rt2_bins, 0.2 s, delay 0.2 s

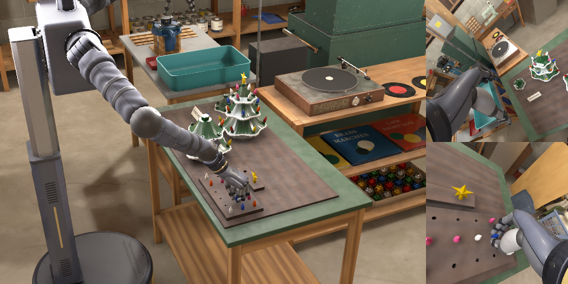R 495 -463 845, 0 0 -100, 87 -49 0, 5, tips 15 35 124, 23 55 125, 6 55 125, -10 40 60, -21 40 55. L 521 241 1308, 0 0 -100, -100 0 0, 96, tips 15 12 123, 21 -106 124, 4 -106 125, -13 -107 122, -28 -104 102. Base. Camera -143 -1928 2037, 30 80 -52, 94 -35 -1

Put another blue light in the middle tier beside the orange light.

0 133 152 142 135 128 142 255 128 128 128 128 128 128 128 128 128 128 128 128 128 128 128 128 128 128 128 128 128 0 128 128 128 128 128 128 128 128 128 128 128 128 128 128 128 128 128 128
